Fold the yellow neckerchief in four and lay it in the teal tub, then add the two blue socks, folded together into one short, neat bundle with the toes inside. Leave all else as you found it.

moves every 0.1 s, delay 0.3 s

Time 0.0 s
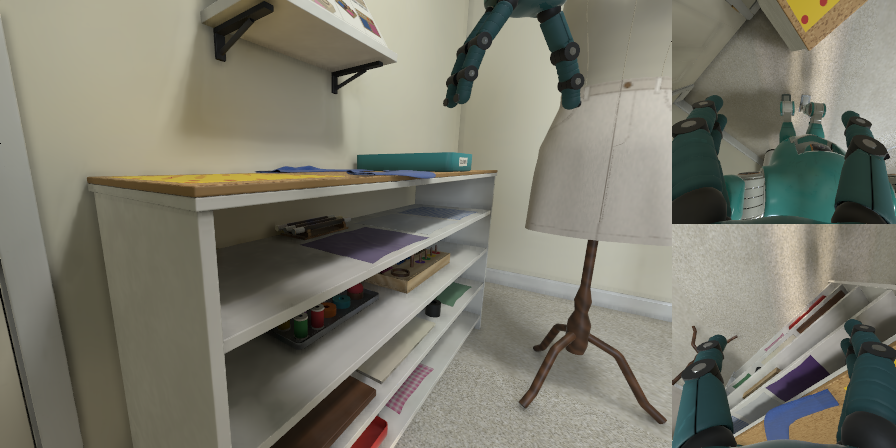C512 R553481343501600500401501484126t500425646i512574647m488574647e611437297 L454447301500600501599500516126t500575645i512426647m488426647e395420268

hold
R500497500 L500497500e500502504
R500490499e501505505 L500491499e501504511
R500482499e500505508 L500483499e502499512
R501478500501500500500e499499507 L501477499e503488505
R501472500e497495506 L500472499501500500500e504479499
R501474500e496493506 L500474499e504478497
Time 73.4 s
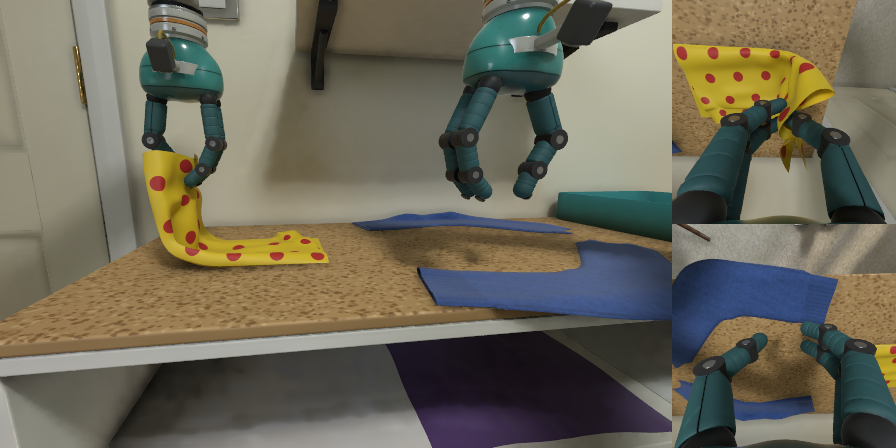C512 R542506325500600500402500482036t500473646i512526646m488526647e612455298 L457502344492600505402493484000t500507647i512495648m488495648e408457290

L527515503508500513500e531497511
L529520503507500512500
L528522504504500510500
L524520504500500508500
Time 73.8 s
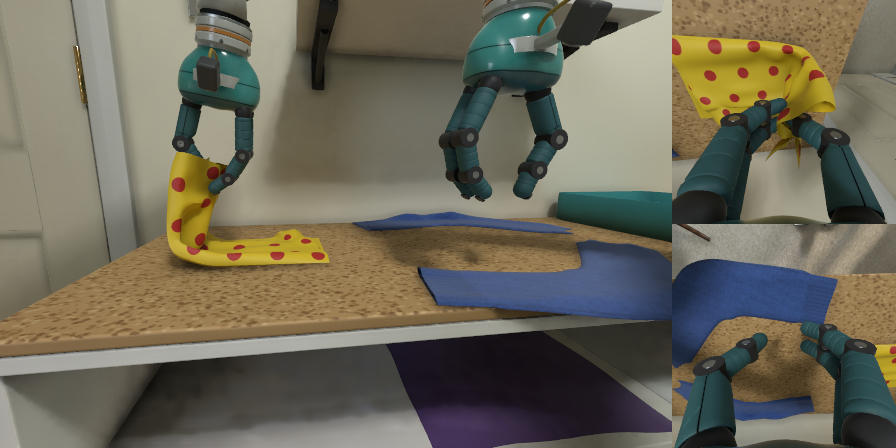C512 R542505325500600500402500482036t500473646i512526646m488526647e612455298 L466506346476596515404478482000t500507647i512495648m488495648e418455294

L519516503497499506500
L511509502
hold
hold
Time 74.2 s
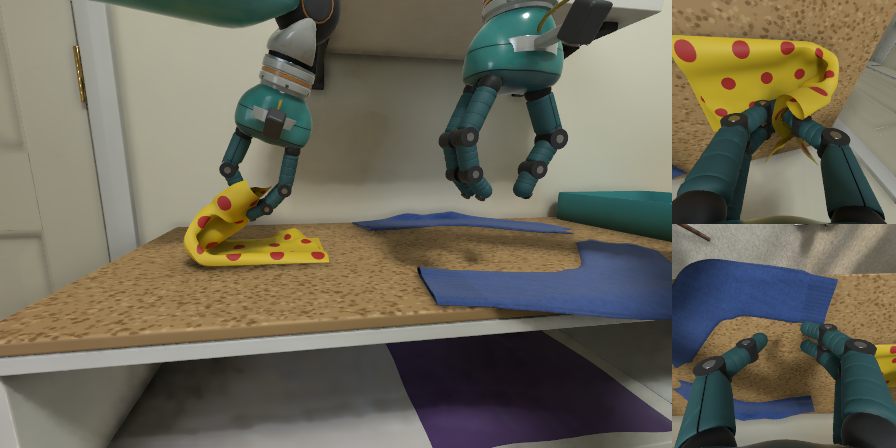C512 R542505325500600500402500482036t500473646i512526646m488526647e612455298 L476514348464592516408467481000t500507647i512495648m488495648e433459299

hold
hold
hold
hold
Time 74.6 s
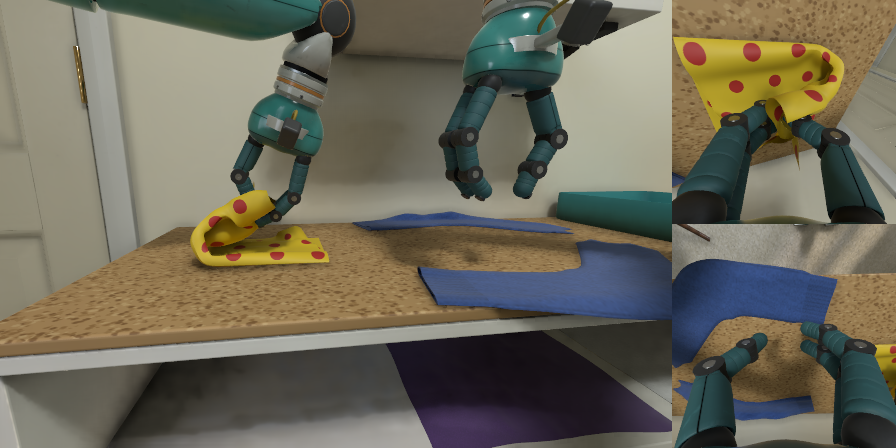C512 R542505325500600500402500482036t500473646i512526646m488526647e612455298 L477514348463592515408466481000t500507647i512495648m488495648e435460299

hold
hold
hold
hold
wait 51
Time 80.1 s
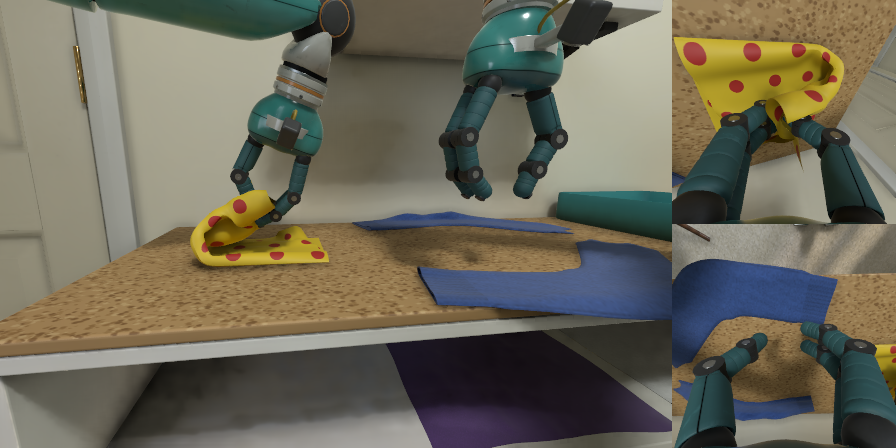C512 R542505325500600500402500482036t500473646i512526646m488526647e612455298 L477514348463592515408466481000t500507647i512495648m488495648e435460299

hold
hold
hold
hold
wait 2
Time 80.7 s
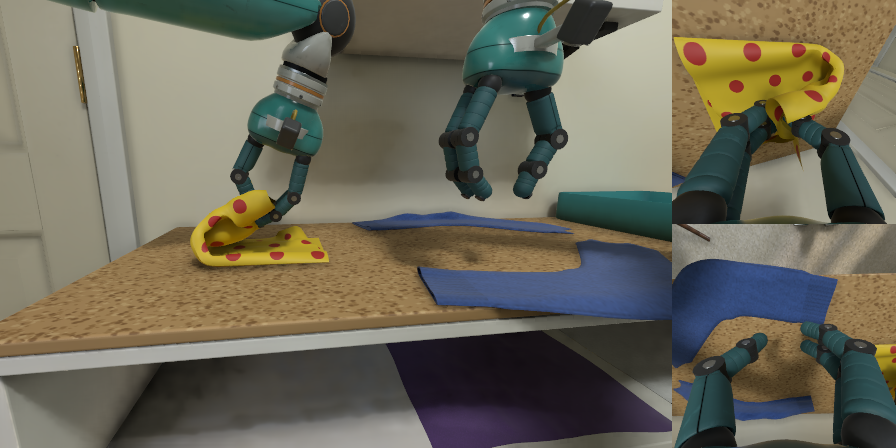C512 R542505325500600500402500482036t500473646i512526646m488526647e612455298 L477514348463592515408466481000t500507647i512495648m488495648e435460299

hold
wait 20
L504502501498500500500
L509505501495499499500
L513508502495499499500
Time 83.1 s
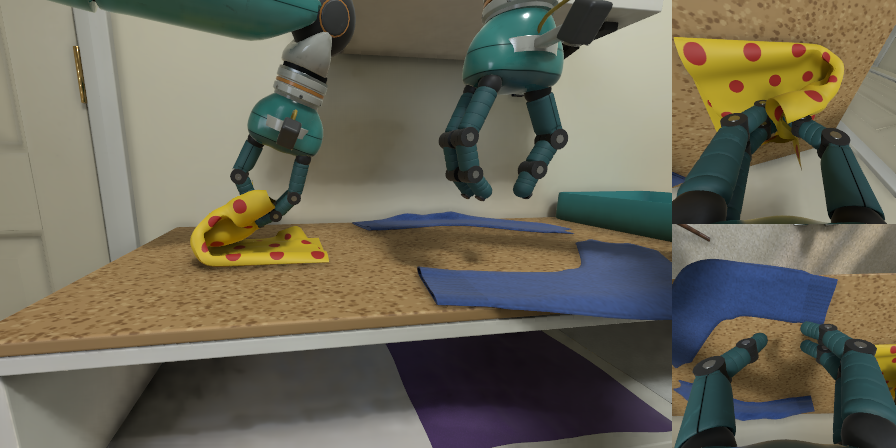C512 R542505325500600500402500482036t500473646i512526646m488526647e612455298 L477514348463592515408466481000t500507647i512495648m488495648e435460299

L516509503495499499500
L517509503494499499500
L516508503493499499500
L514507503492499499500
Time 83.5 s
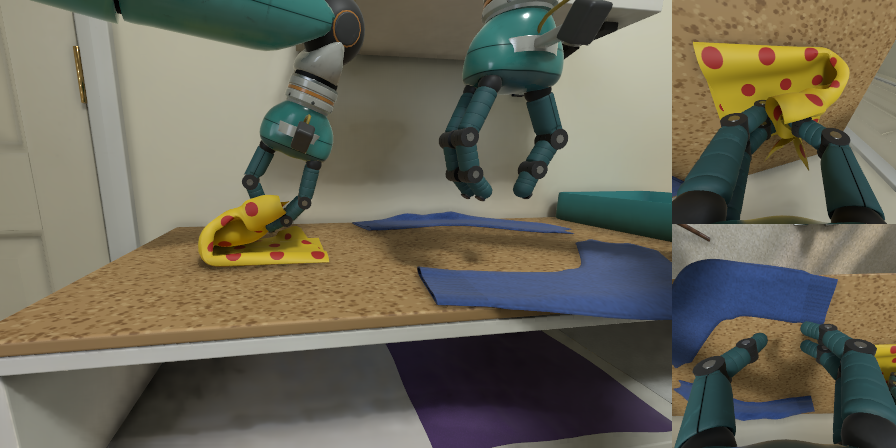C512 R542505325500600500402500482036t500473646i512526646m488526647e612455298 L482517348464593508408466482000t500507647i512495648m488495648e442462300

L511506503492499499500
L506503502495499499500
hold
hold
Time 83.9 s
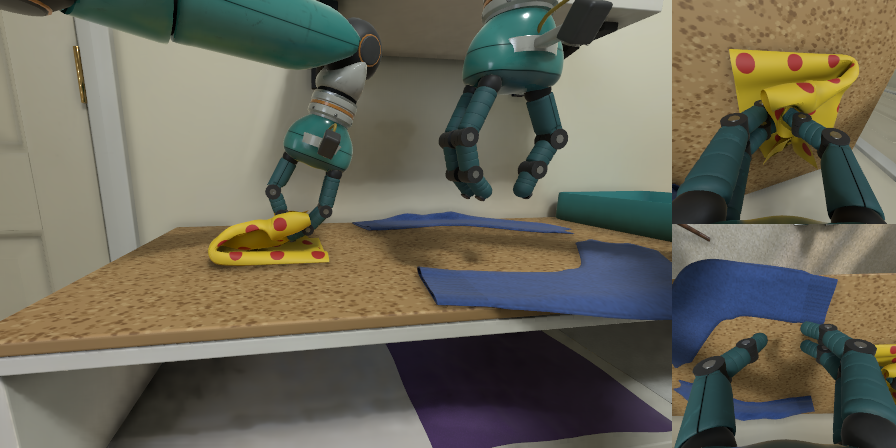C512 R542505325500600500402500482036t500473646i512526646m488526647e612455298 L488521349466594496407465485000t500507647i512495648m488495648e454465299

L500500500
hold
hold
hold
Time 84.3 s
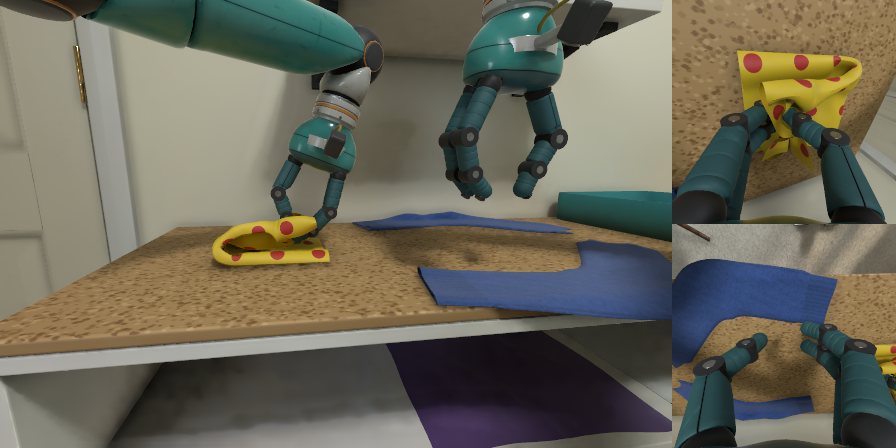C512 R542505325500600500402500482036t500473646i512526646m488526647e612455298 L488521350466594495407466485000t500507647i512495648m488495648e456466299

hold
hold
hold
hold
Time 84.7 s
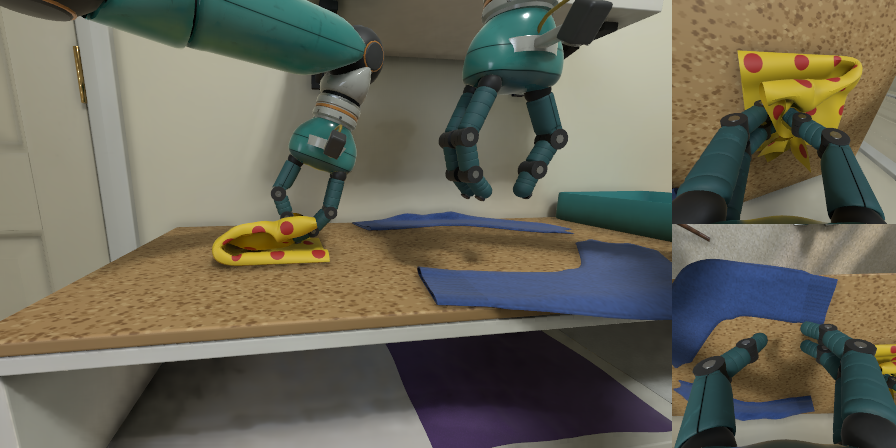C512 R542505325500600500402500482036t500473646i512526646m488526647e612455298 L488521350466594495407466485000t500507647i512495648m488495648e456466299

hold
hold
hold
hold
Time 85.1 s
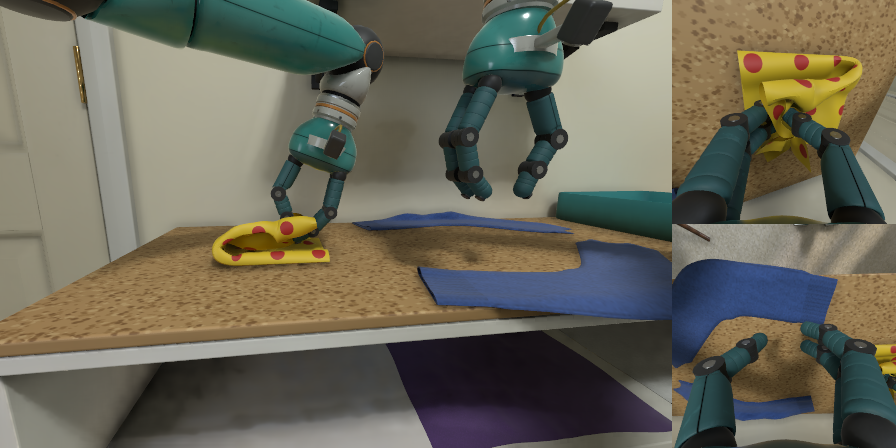C512 R542505325500600500402500482036t500473646i512526646m488526647e612455298 L488521350466594495407466485000t500507647i512495648m488495648e455466299

hold
hold
hold
hold
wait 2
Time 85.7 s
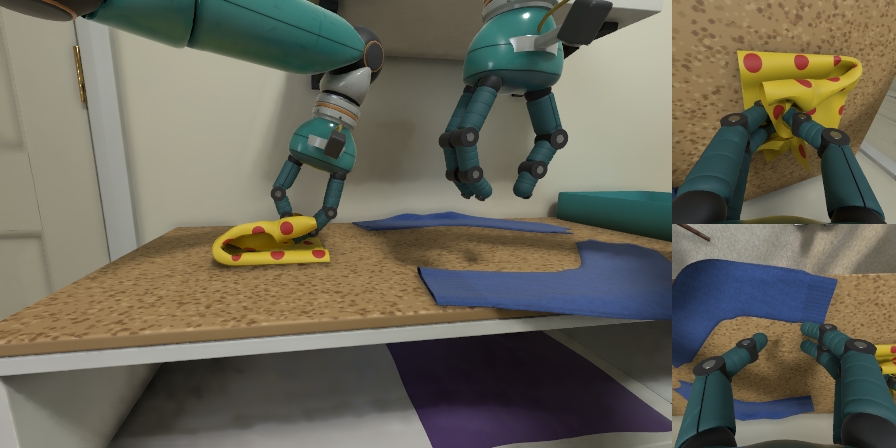C512 R542505325500600500402500482036t500473646i512526646m488526647e612455298 L488521350466594495407466485000t500507647i512495648m488495648e455466299

hold
hold
hold
hold
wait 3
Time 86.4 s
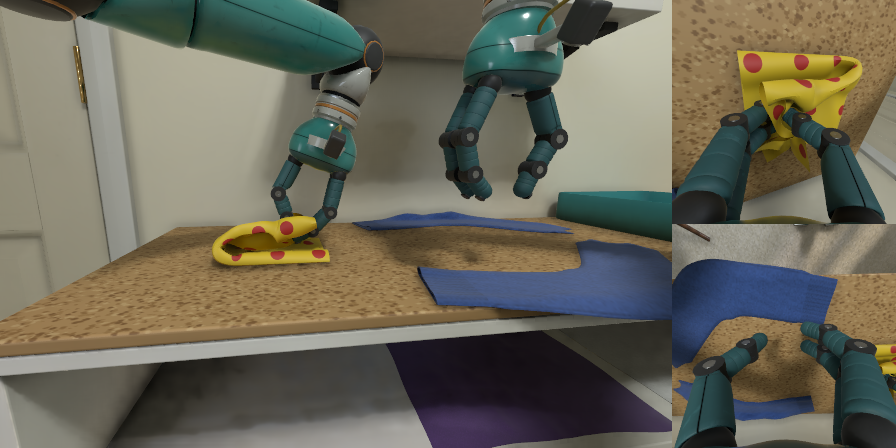C512 R542505325500600500402500482036t500473646i512526646m488526647e612455298 L488521350466594495407466485000t500507647i512495648m488495648e455466299

hold
hold
hold
hold
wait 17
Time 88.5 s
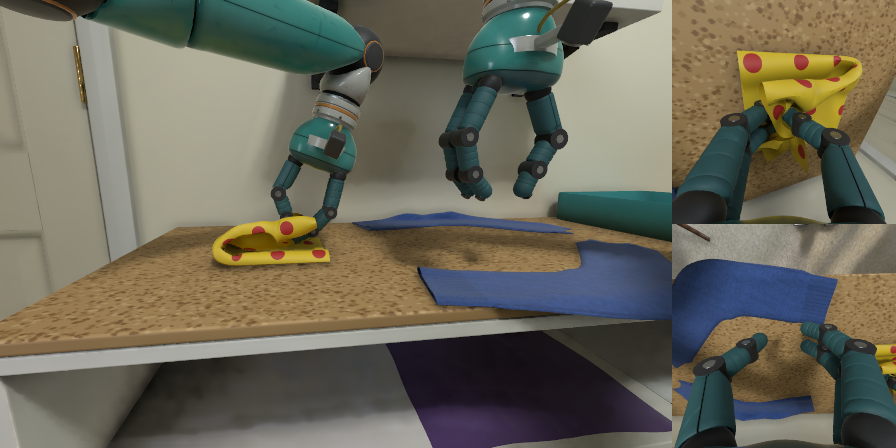C512 R542505325500600500402500482036t500473646i512526646m488526647e612455298 L488521350466594495407466485000t500507647i512495648m488495648e455466299

hold
hold
hold
hold
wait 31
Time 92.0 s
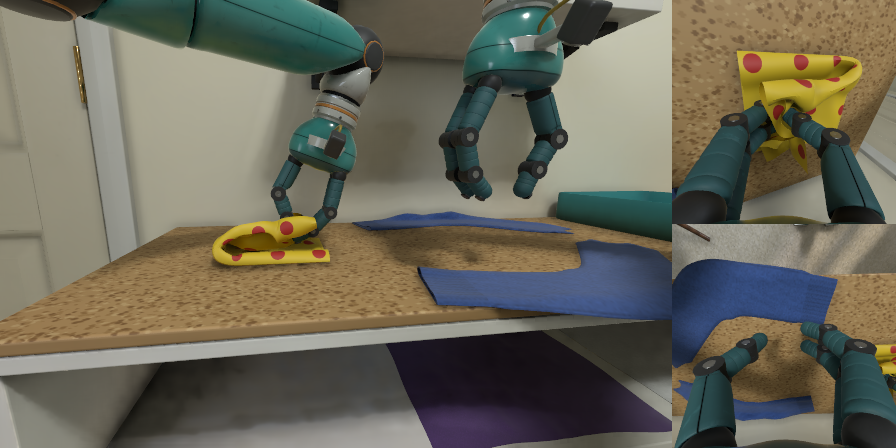C512 R542505325500600500402500482036t500473646i512526646m488526647e612455298 L488521350466594495407466485000t500507647i512495648m488495648e455466299

hold
hold
L503499500502500498500t500491495i500507496m500507496
L505499501504501497500t500504499i500494499m500494499
L506499501506501497500t500519499i500482499m500482499
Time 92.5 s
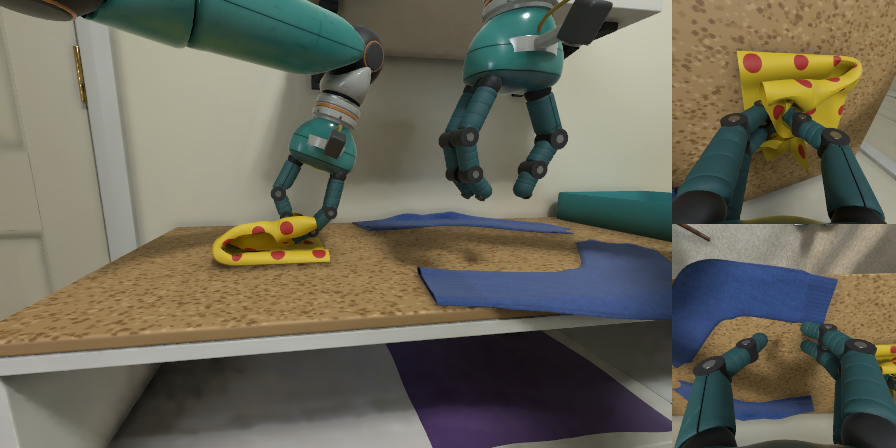C512 R542505325500600500402500482036t500473646i512526646m488526647e612455298 L488521350466594495407466485000t500507647i512495648m488495648e455466299

L507499500507501496500t500521499i500477499m500481499
L506498500507501496500t500521500i500479500m500479500
L506498500505501496500t500511500m500487500
L506498501503500496500
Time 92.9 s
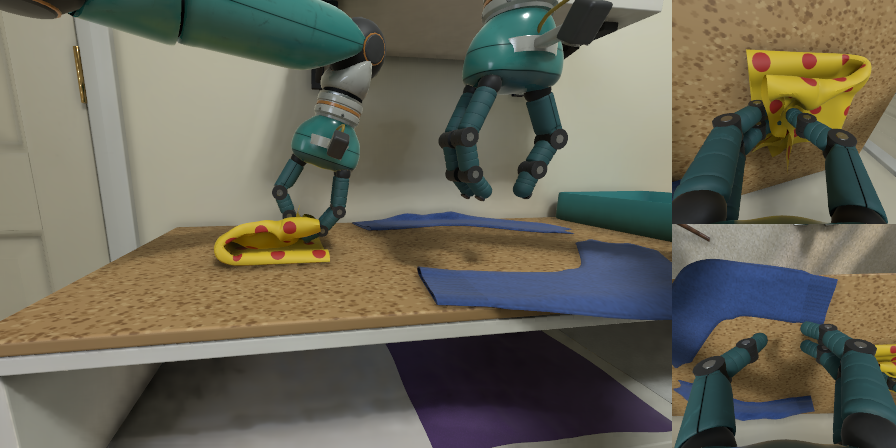C512 R542505325500600500402500482036t500473646i512526646m488526647e612455298 L491520350471596503406472483021t500520646i512482647m488483647e451465300

L507499501502500495500i500498500
L507499501502501495500
L506498501504501496500e493496500
L504493500506501496500
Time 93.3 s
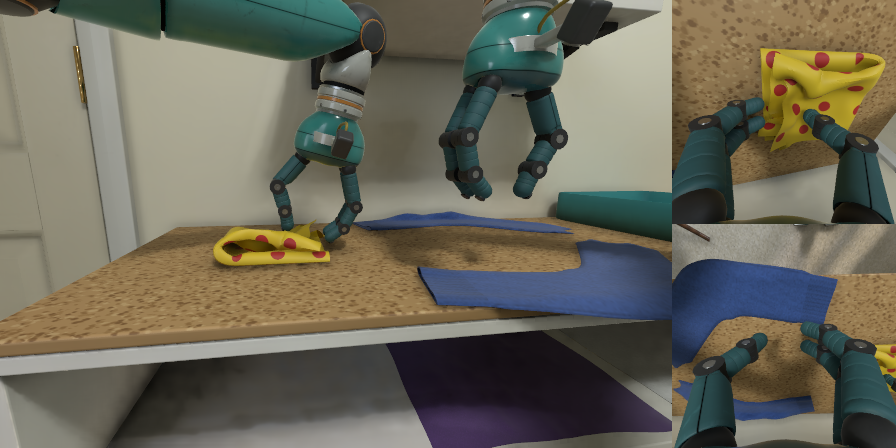C512 R542505325500600500402500482036t500473646i512526646m488526647e612455298 L494520350477597509404479483044t500531646i512470647m488470647e448465300

L502488499507501496500
L499484497507501495500
L498483494507501494500
L494483491506501494500
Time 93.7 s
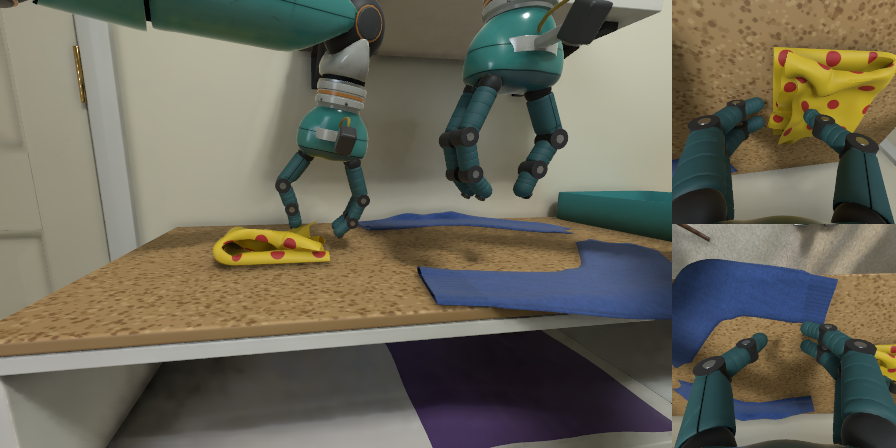C512 R542505325500600500402500482036t500473646i512526646m488526647e612455298 L496517351483597517403486483044t500531646i512470647m488470647e443462300

L492485489504501494500
L492488489503501495500
L493492491503500496500
L496496495502500498500
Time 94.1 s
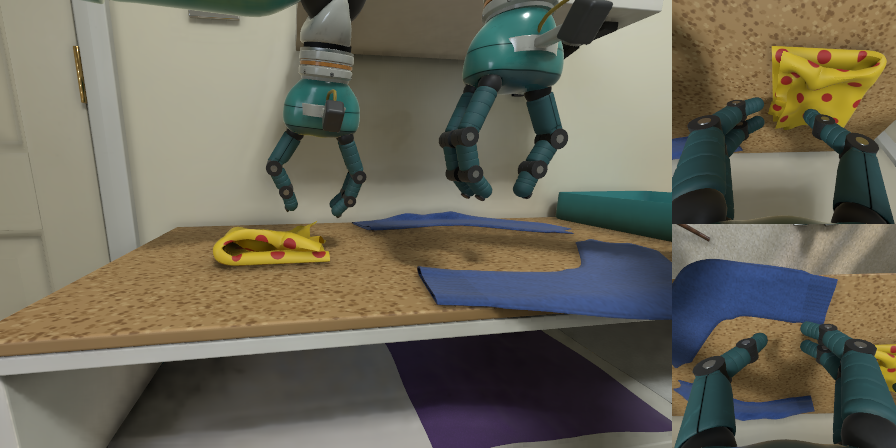C512 R542505325500600500402500482036t500473646i512526646m488526647e612455298 L494510347492596526401496484044t500531646i512470647m488470647e432460299

L498499498501500499500
hold
hold
hold
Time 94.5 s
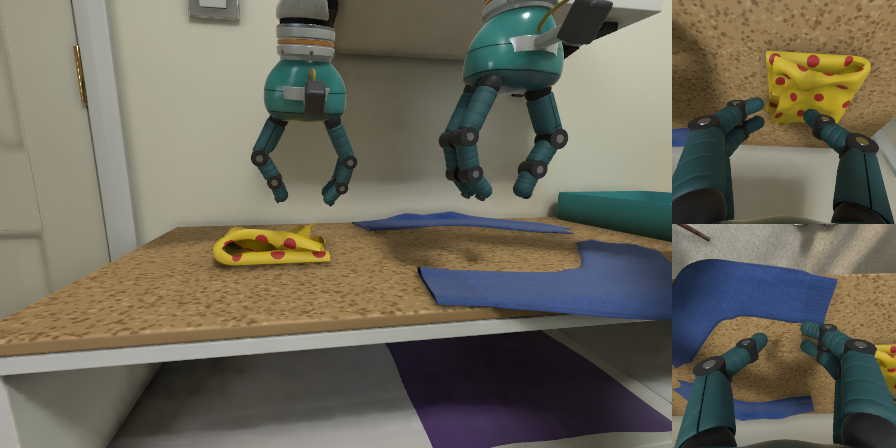C512 R542505325500600500402500482036t500473646i512526646m488526647e612455298 L492507345495595530401500484044t500531646i512470647m488470647e426459297

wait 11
L491497492497500500500
R498500500 L480494484494500499500
R486500502501500500500 L471491478492500499500e469494490
R471500504502500500500 L466490473491500499500e467493488
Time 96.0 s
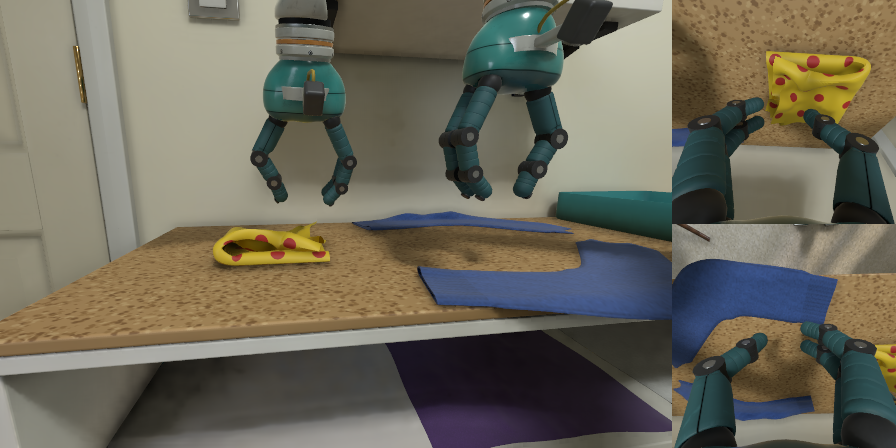C512 R542505325500600500402500482036t500473646i512526646m488526647e612455298 L492507344496596529401500484044t500531646i512470647m488470647e425459297

R458500507502500500500 L463490472491500499500e464494485
R451500508502501500500 L461490472491500499500
R447500508503501501500 L460490474492500499500
R447500508503500501500 L459491475493500499500
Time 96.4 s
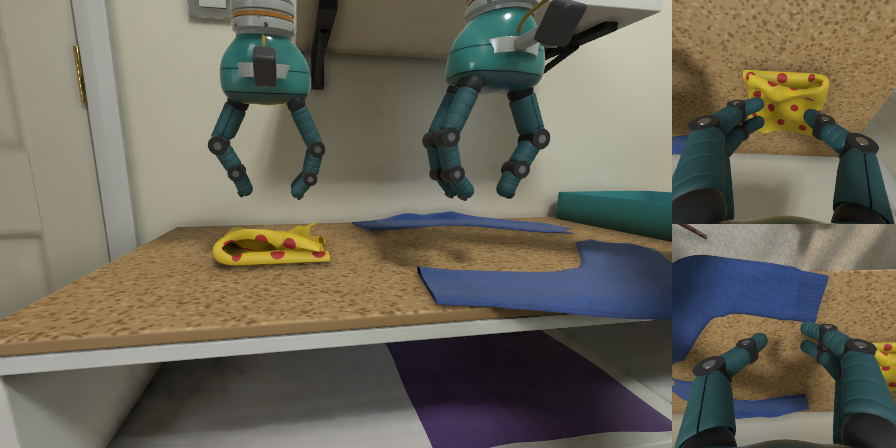C512 R534505326500600502402500482036t500473646i512526646m488526647e603456305 L479504334497598518401500484044t500531646i512470647m488470647e411457292

R447499508504500501500 L458491476495500499500
R447500508504501501500e451497515 L458491477496500500500
R446500508503501501500e450495511 L458491477497500500500
R447500509503500501500 L458491477497500500500
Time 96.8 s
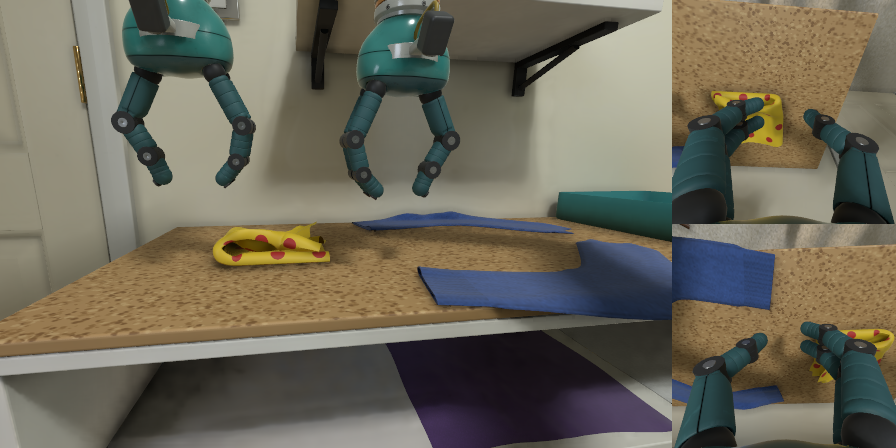C512 R511505329499600505402500482036t500473646i512526646m488526647e582457315 L462499322499600508401500484044t500531646i512470647m488470647e395456282

R448502512503500501500 L458491478497500500500
R450503516 L459492479497500500500e474493464
R453505521 L465493482497499500500e479494468
R456507525 L473494485497500500500e485494474
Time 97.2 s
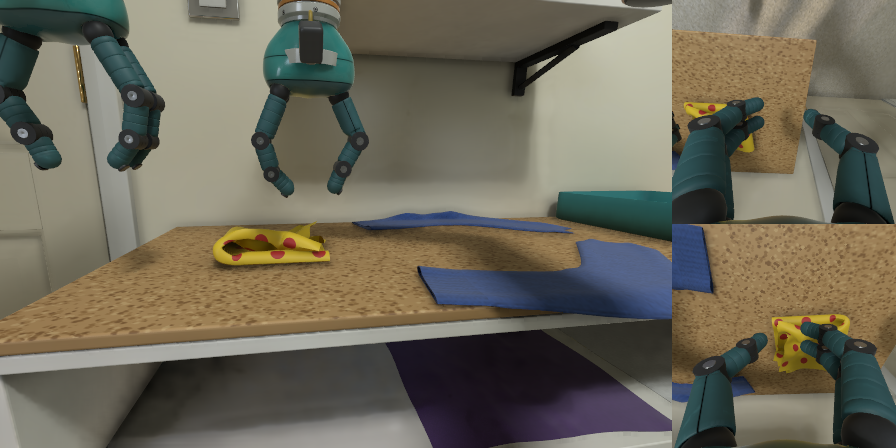C512 R488505333499599510401500483036t500473646i512526646m488526647e560456318 L444496312500600504401500484044t500531646i512470647m488470647e381454267

R463507524 L485497492498500500500e492498486
R471506519 Le498499496
R484503511 L500500500
R495502504
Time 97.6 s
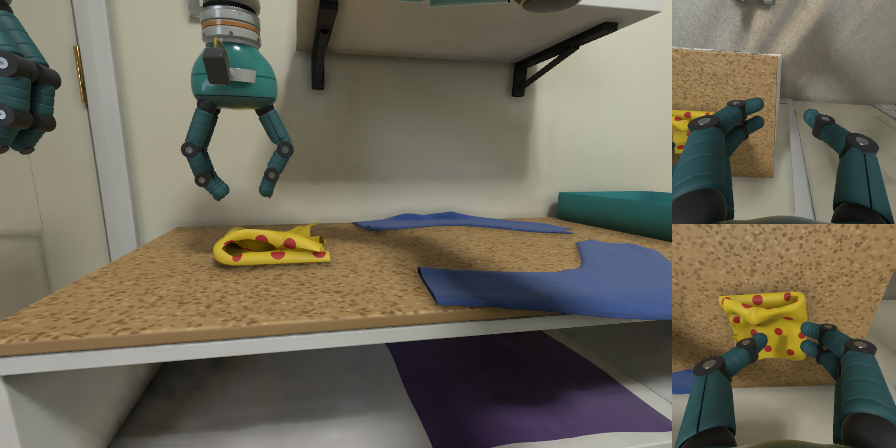C512 R468508342499599511401501483036t500473646i512526646m488526647e539458315 L430493304500600500401500484044t500531646i512470647m488470647e375452256

hold
hold
R503507503499500498500
R504514505497500495500
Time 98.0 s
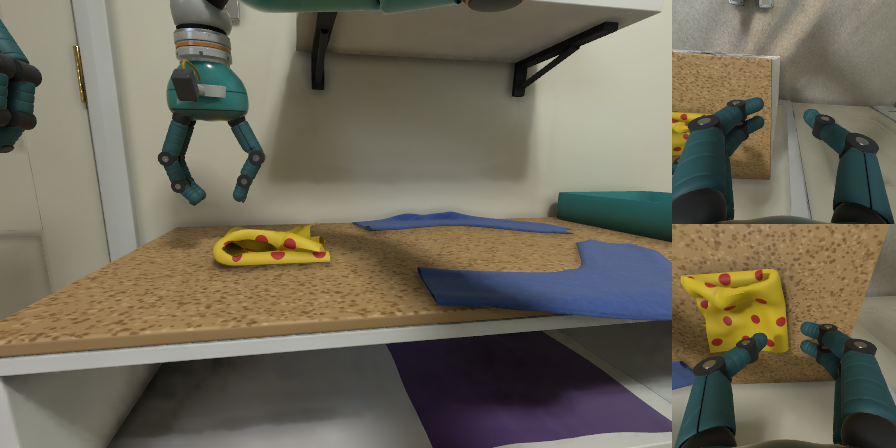C512 R462509345499599511401500483036t500473646i512526646m488526647e533458314 L430493304500600500401500484044t500531646i512470647m488470647e375452256

R505520505495500494500
R504523504494500495500
R503523503495500497500
R501520502496500498500
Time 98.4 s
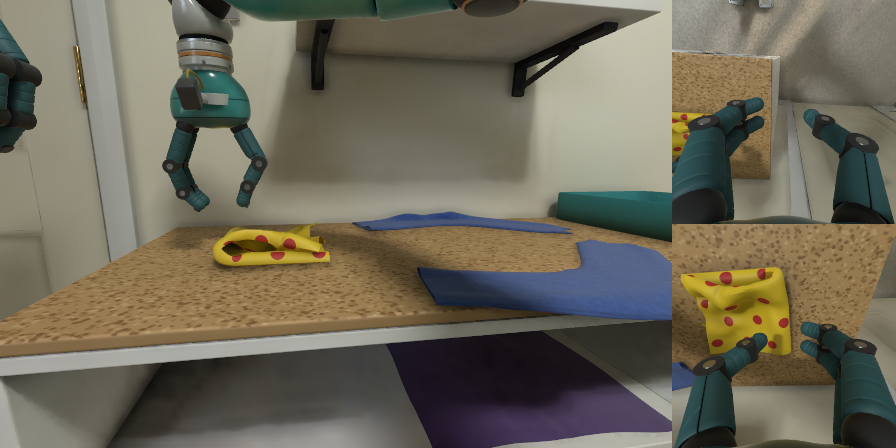C512 R463513347503600508402504483036t500473646i512526646m488526647e530461313 L430493304500600500401500484044t500531646i512470647m488470647e375452256

R501516501
R500513500
R500510501
R500508500
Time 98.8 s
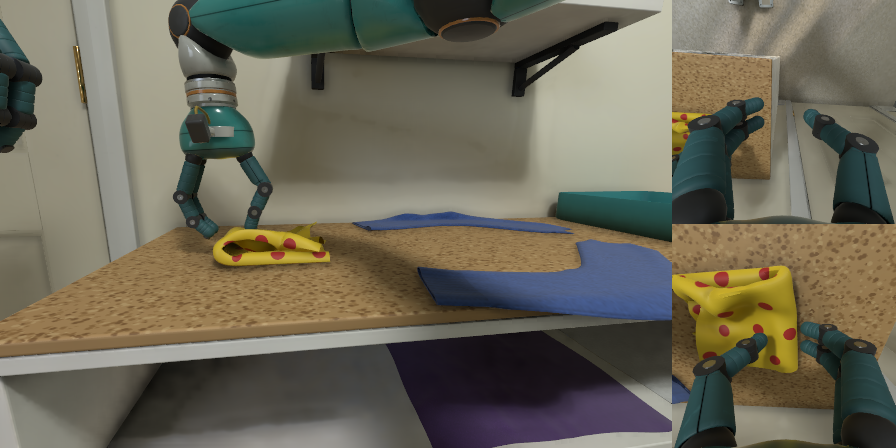C512 R465522348508600501402508483036t500473646i512526646m488526647e526466311 L430493304500600500401500484044t500531646i512470647m488470647e375452256

R500504500
hold
hold
hold
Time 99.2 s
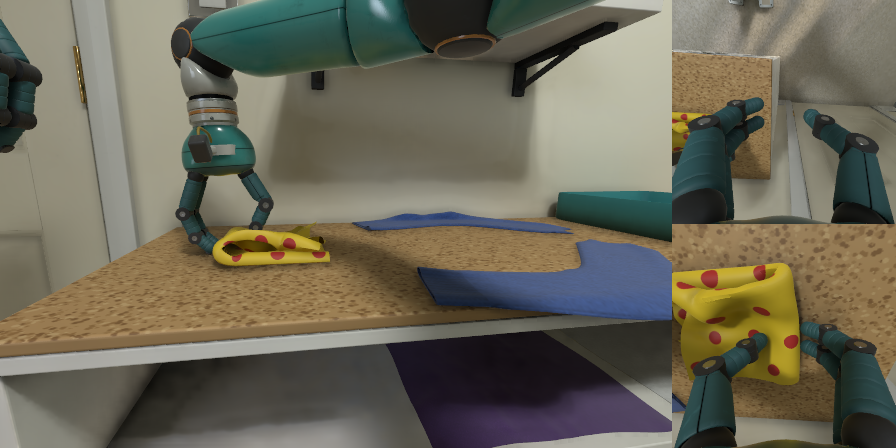C512 R465526348508600502402508483036t500473646i512526646m488526646e526468311 L430493304500600500401500484044t500531646i512470647m488470647e375452256

hold
hold
R500502500
R500504500
hold
hold
Ri500501501
Rm500502501
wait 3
Rm500503501
Ri500502501
hold
Rm500503502
hold
hold
Ri500502501
Rm500504501
hold
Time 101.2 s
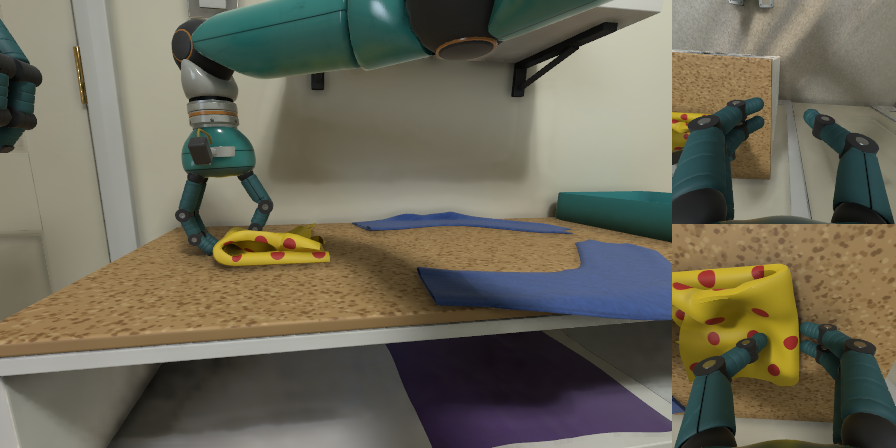C512 R464526348507600502402507483036t500473646i512526647m488525647e526468312 L430493304500600500401500484044t500531646i512470647m488470647e375452256

hold
R502502500t500506500i500496501m500496501
R503500501500501500500i500495500m500495500
R504500501t500506500
R505501501t500506500i500493499m500493499
R503500500t500506500i500494500m500494500
R503500500t500506500i500495500m500495500
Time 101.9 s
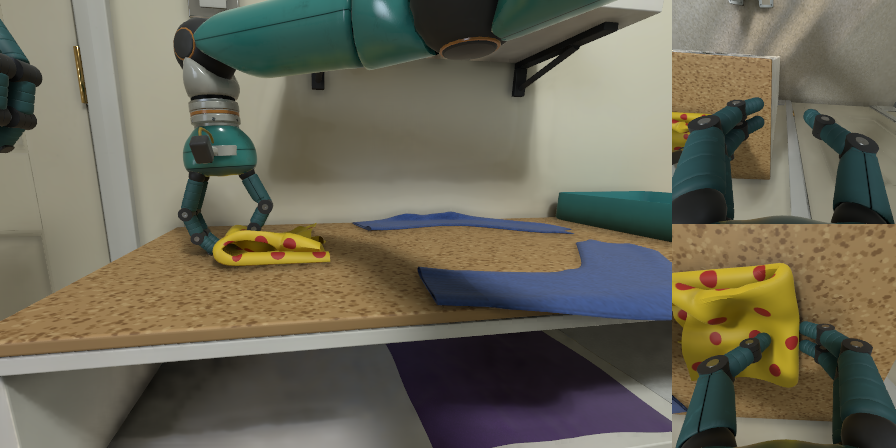C512 R465526348507600502402507484027t500478646i512522647m488522647e528468312 L430493304500600500401500484044t500531646i512470647m488470647e375452256

R503500500t500506500i500495500m500495500
R503500501t500506500i500494500m500494500
R503499501t500506500
R503499500t500506500i500495500m500494500
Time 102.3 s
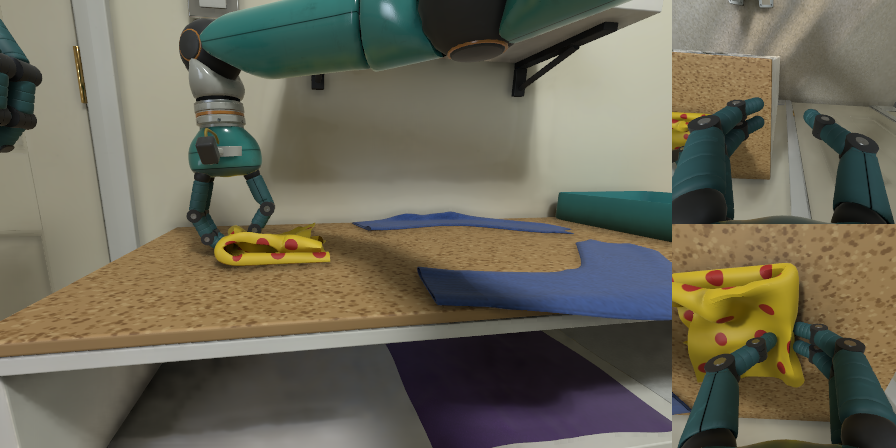C512 R467526348507600502402507484014t500485646i512516647m488516647e530468313 L430493304500600500401500484044t500531646i512470647m488470647e375452256

R503499500t500506500i500494500m500494500
R503499500t500506500i500494500m500494500
Rt500506500i500494500m500494500
Rt500506499i500493499m500493499
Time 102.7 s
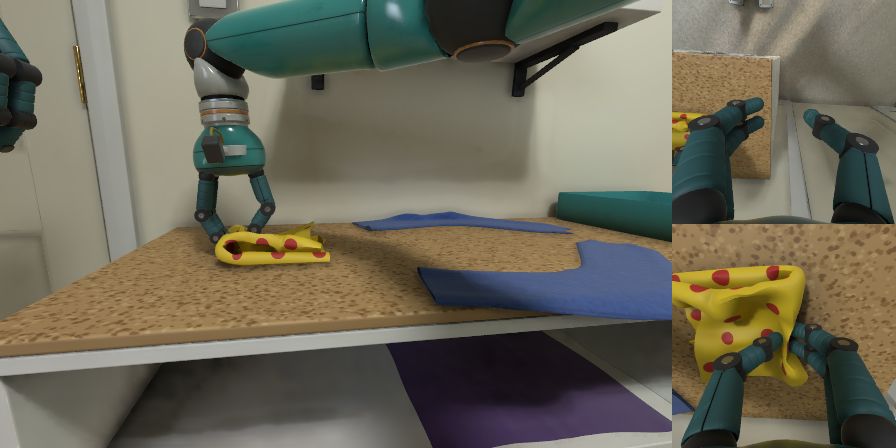C512 R468526348507600502402507484001t500492646i512510647m488510647e531468313 L430493304500600500401500484044t500531646i512470647m488470647e375452256

R500499501t500503499i500492499m500492499
Rt500505498i500495498m500496498
R500499500t500509496i500493497m500494497
Rt500513495i500491496m500492496
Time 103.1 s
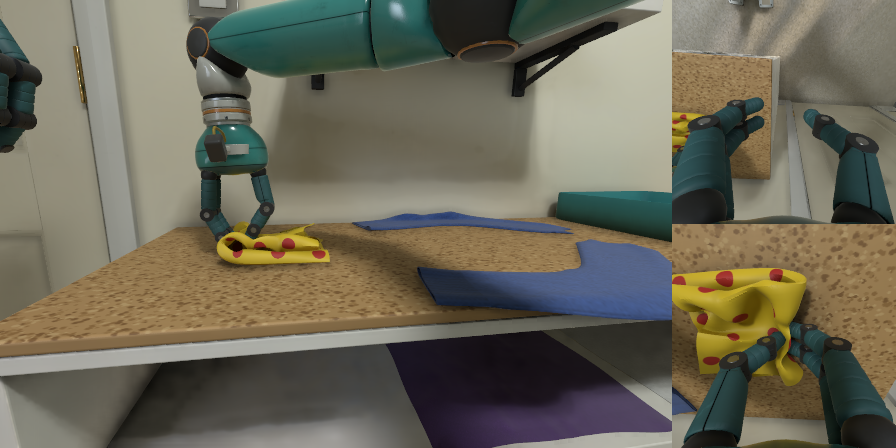C512 R469525349507600502402507484000t500493647i512508648m488507648e531468314 L430493304500600500401500484044t500531646i512470647m488470647e375452256

Rt500514493i500490495m500490495
Rt500514494m500490496
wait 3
R501495499501500500500
R502489498502499500500
R504483497503500500500e508487503
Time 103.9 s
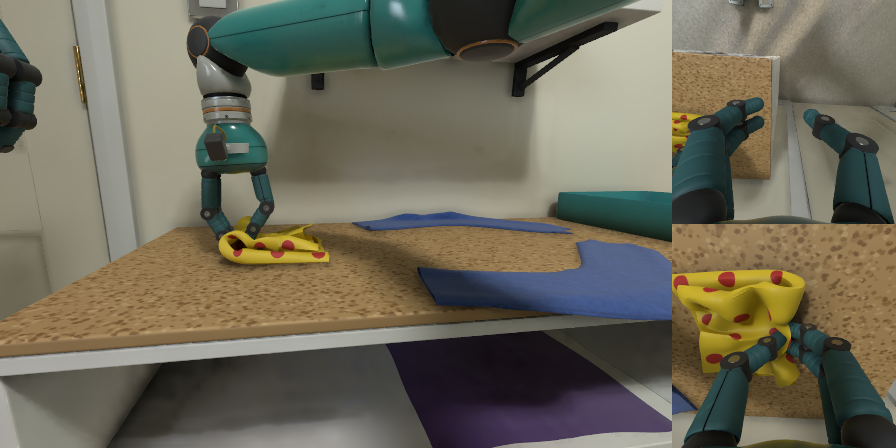C512 R469525349507600502402507484000t500494647i512508648m488507648e531468314 L430493304500600500401500484044t500531646i512470647m488470647e375452256

R505480496503500500500e513485502
R509476494503500501500e517484504
R512473491502500501500
R514470489502500500500
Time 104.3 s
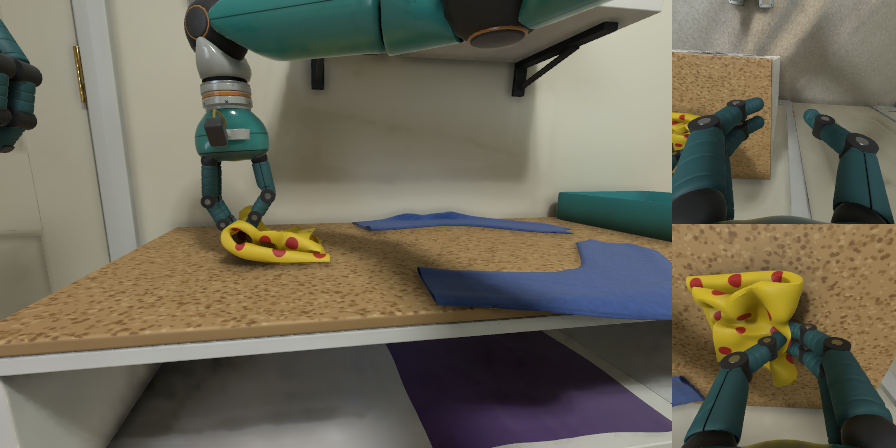C512 R470519348507600506402508484000t500494647i512508648m488507648e535463315 L430493304500600500401500484044t500531646i512470647m488470647e375452256

R516470487502500500500
R518470485502500500500
R521470483
R525472478499500501500
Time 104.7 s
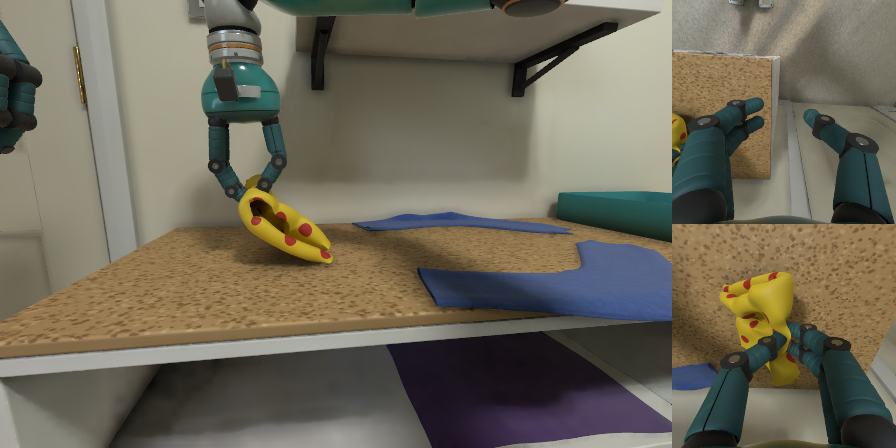C512 R476507343506599509402507484000t500494647i512508648m488507648e544456316 L430493304500600500401500484044t500531646i512470647m488470647e375452256

R529473474497500502500e535483498
R532475471496500502500e537478495
R533475469496500501500e537477492
R533475468495500502500
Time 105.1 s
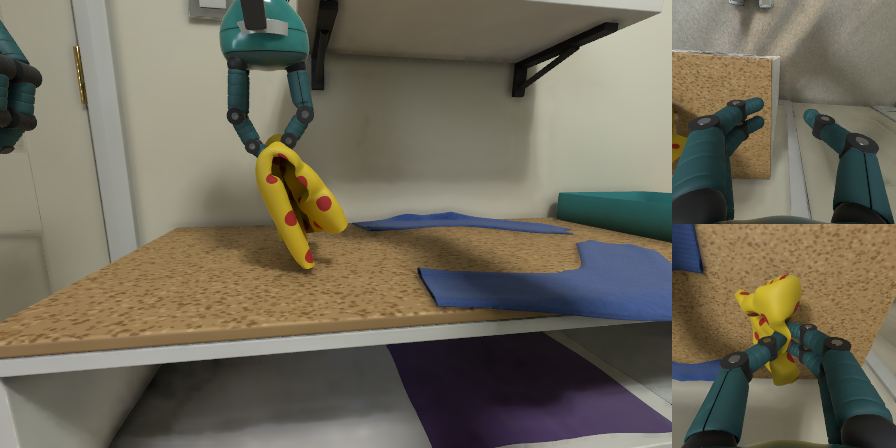C512 R487494334504600509401505484000t500494647i512508648m488507648e557450316 L430493304500600500401500484044t500531646i512470647m488470647e375452256

R532477469495500502500
R528480473495499501500
R522484479496499501500
R512491488
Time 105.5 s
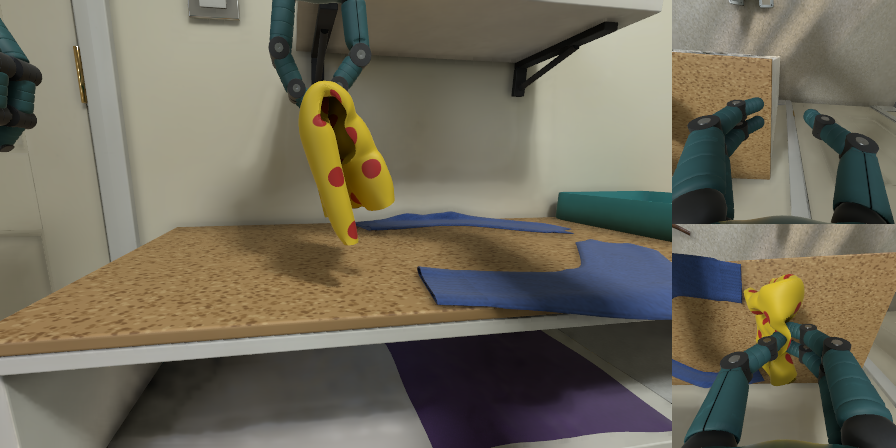C512 R501483321501600504401501484000t500494647i512508648m488507648e574442313 L430493304500600500401500484044t500531646i512470647m488470647e375452256

hold
hold
hold
hold
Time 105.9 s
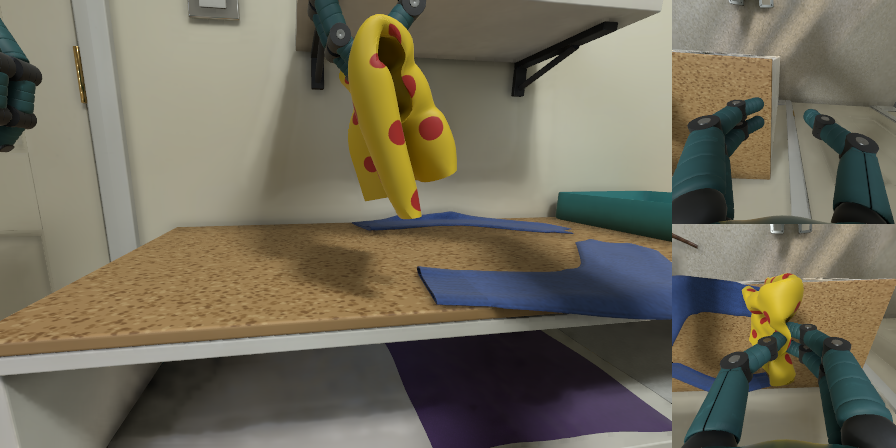C512 R507479315499600501401500483000t500494647i512508648m488507648e580441311 L430493304500600500401500484044t500531646i512470647m488470647e375452256

hold
hold
hold
hold
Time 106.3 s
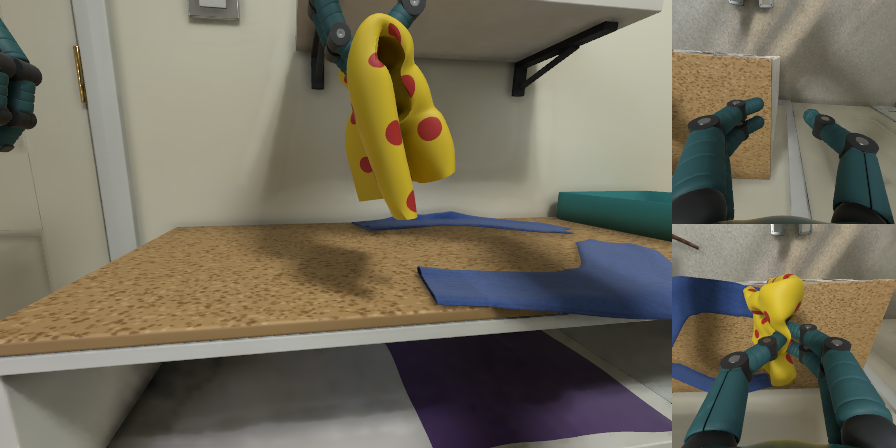C512 R507479315500600500401500483000t500494647i512508648m488507648e579441311 L430493304500600500401500484044t500531646i512470647m488470647e375452256

hold
hold
hold
hold
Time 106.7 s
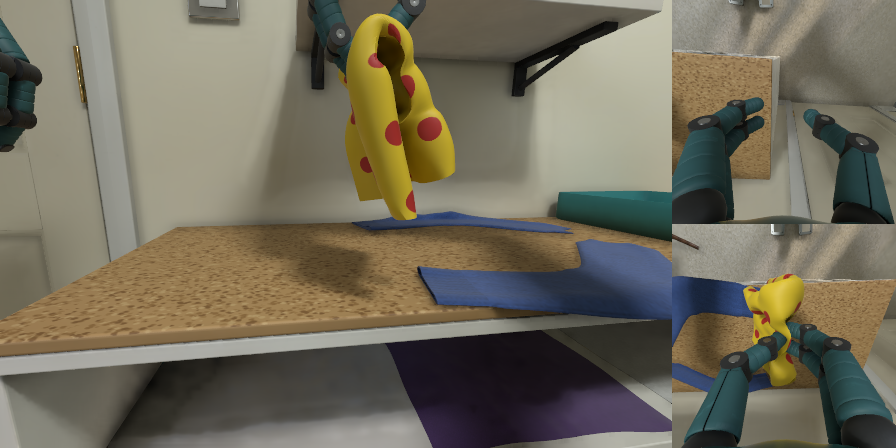C512 R507479315500600500401500483000t500494647i512508648m488507648e579441311 L430493304500600500401500484044t500531646i512470647m488470647e375452256

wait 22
B500498500
B500494500
B500490500
B501486500
B501482500
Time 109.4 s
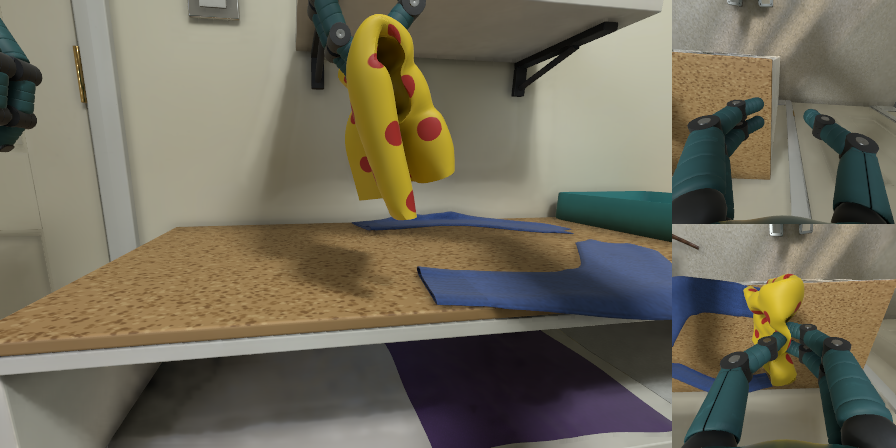C512 R507479315500600500401500483000t500494647i512508648m488507648e580441311 L430493304500600500401500484044t500531646i512470647m488470647e375452256

B501478500
B502475500
B502473500
B502470500
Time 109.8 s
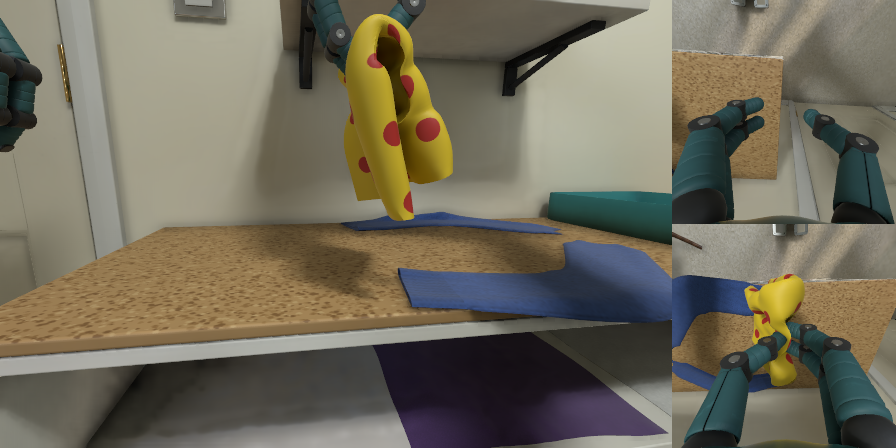C512 R507479315500600500401500483000t500494647i512508648m488507648e580441311 L430493304500600500401500484044t500531646i512470647m488470647e375452256

B502468500
B502466500
B502464500
B502462500
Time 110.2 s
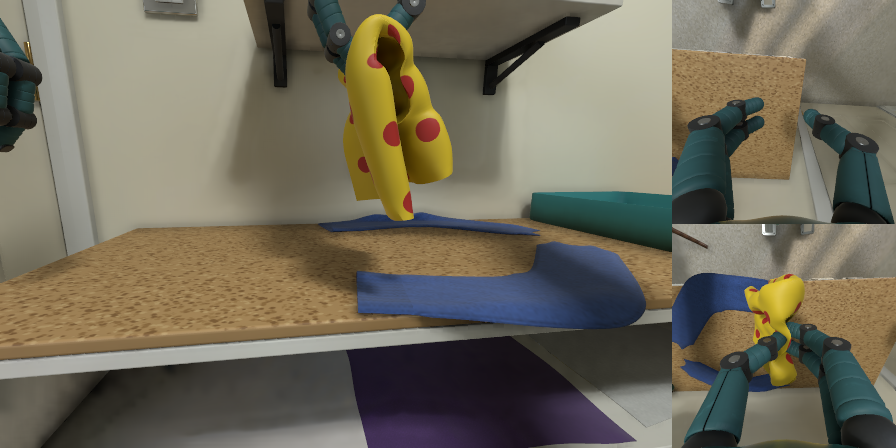C512 R507479315500600500401500483000t500494647i512508648m488507648e580441311 L430493304500600500401500484044t500531646i512470647m488470647e375452256

B502461500
B502461500
B502461500
B502462500
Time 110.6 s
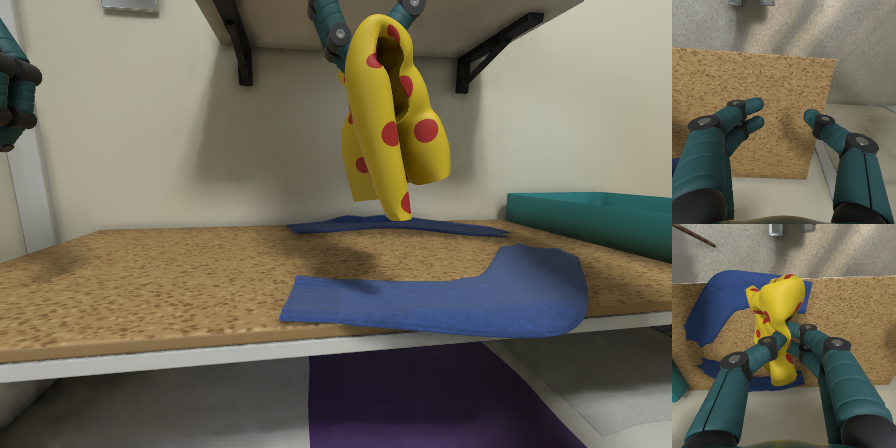C512 R507479315500600500401500483000t500494647i512508648m488507648e579441311 L430493304500600500401500484044t500531646i512470647m488470647e375452256

B503463500
B503463500
B502464500
B502467500
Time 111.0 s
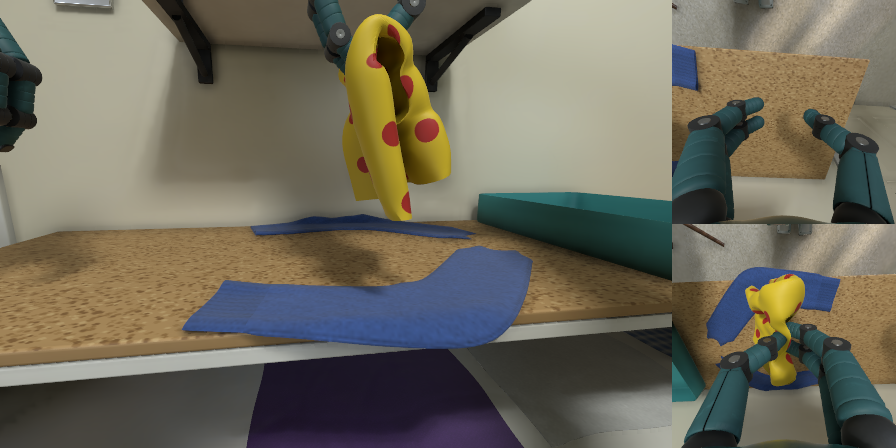C512 R507479315500600500401500483000t500494647i512508648m488507648e579441311 L430493304500600500401500484044t500531646i512470647m488470647e375452256

B502469500
B501472500
B501474500
B501478500
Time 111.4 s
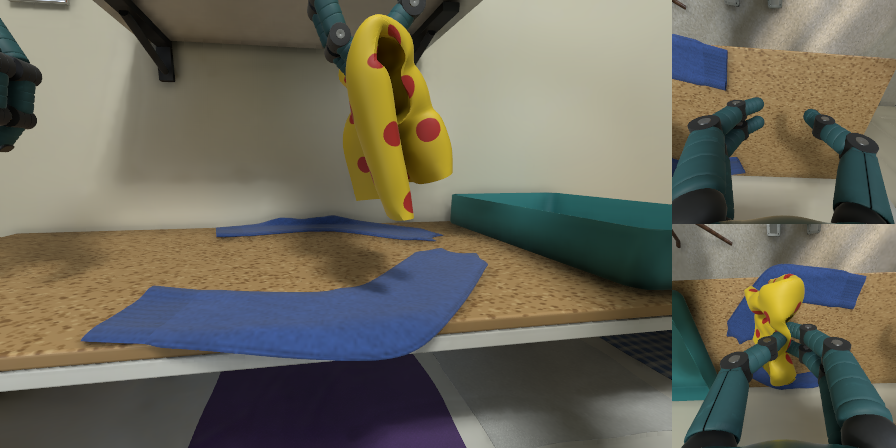C512 R507479315500600500401500483000t500494647i512508648m488507648e579441311 L430493304500600500401500484044t500531646i512470647m488470647e375452256

B501481500
B501485500
B501488501
B501492500
